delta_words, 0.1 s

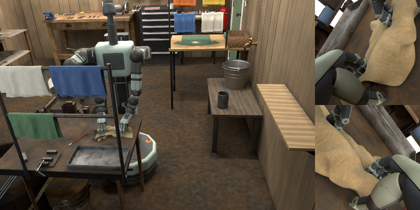R -389 987 1517, 8 100 0, 5 -1 -100, 47, tips 13 10 105, 18 71 105, 3 69 105, -10 69 102. L -261 986 1502, -6 100 1, 48 2 88, 46, tips 13 -10 105, 18 -69 105, 3 -69 105, -11 -69 102. Base. Camera 1724, -2 47 88, 100 4 0

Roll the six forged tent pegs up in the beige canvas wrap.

R right 0 open 7t500497500i500504500m500502500r500503500 L open 5t500502500i500498500m500498500r500498500 B500500500
